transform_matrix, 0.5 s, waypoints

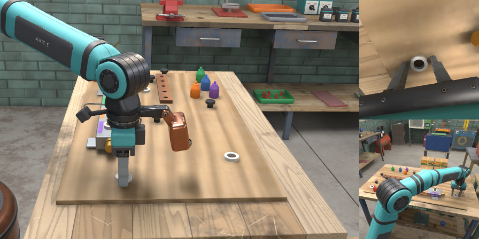R 721 -461 26, 0 0 -100, -7 100 0, 49. Camera 788 -1309 525, 5 92 -40, 100 -4 5
matrix: -0.998 -0.068 -0.004 0.721 -0.068 0.998 -0.001 -0.461 0.004 0.000 -1.000 0.026; gripper: 0.049

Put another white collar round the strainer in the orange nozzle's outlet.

matrix: -0.998 -0.068 -0.004 0.721 -0.068 0.998 0.001 -0.461 0.004 0.002 -1.000 0.030; gripper: 0.027
